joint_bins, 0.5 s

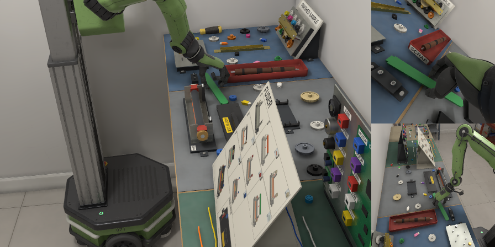R joints -48 130 133 -37 123, 427 -270 23, 3 0 -100, 99 14 3, 39, tips 15 20 125, 24 73 125, 6 74 125, -10 40 66. Torso joints 643. Base. Camera 176 -1815 843, 8 84 -53, 99 -13 -6

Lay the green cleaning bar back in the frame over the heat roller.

123 136 124 132 136 90 128 132 128 128 125 128 128 124 128 128 128 128 128 128 128 128
